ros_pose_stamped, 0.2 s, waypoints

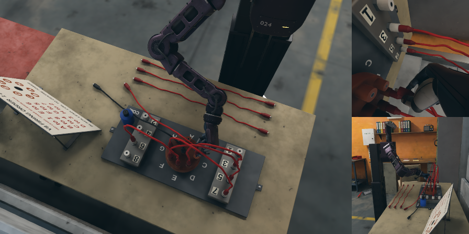R 506 -163 136, 56 -58 -59, 72 69 1, 4, tips 12 27 103, 13 50 105, 5 37 53, -9 36 47, -18 35 43. Base. Camera 854 -160 1178, -40 -10 -91, -22 98 -1
pose: {position: {x: 0.5064, y: -0.1632, z: 0.1363}, orientation: {x: 0.351, y: 0.820, z: -0.173, w: 0.417}}
gripper: {position: 0.0043}
thumb: {thumb_x: 0.0123, thumb_y: 0.0267, thumb_z: 0.1034}
index: {index_x: 0.0131, index_y: 0.0498, index_z: 0.1053}
middle: {middle_x: 0.0054, middle_y: 0.0374, middle_z: 0.0530}
ring: {ring_x: -0.0088, ring_y: 0.0355, ring_z: 0.0472}
little: {little_x: -0.0183, little_y: 0.0347, little_z: 0.0429}
base: {forward: 0.0000, left: 0.0000, turn_left: 0.000}

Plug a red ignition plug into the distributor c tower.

pose: {position: {x: 0.5061, y: -0.1625, z: 0.1216}, orientation: {x: 0.353, y: 0.820, z: -0.169, w: 0.417}}
gripper: {position: 0.0000}
thumb: {thumb_x: 0.0149, thumb_y: 0.0515, thumb_z: 0.0928}
index: {index_x: 0.0181, index_y: 0.0258, index_z: 0.0935}
middle: {middle_x: 0.0054, middle_y: 0.0369, middle_z: 0.0532}
ring: {ring_x: -0.0085, ring_y: 0.0353, ring_z: 0.0470}
little: {little_x: -0.0180, little_y: 0.0347, little_z: 0.0428}
base: {forward: 0.0000, left: -0.0001, turn_left: -0.001}
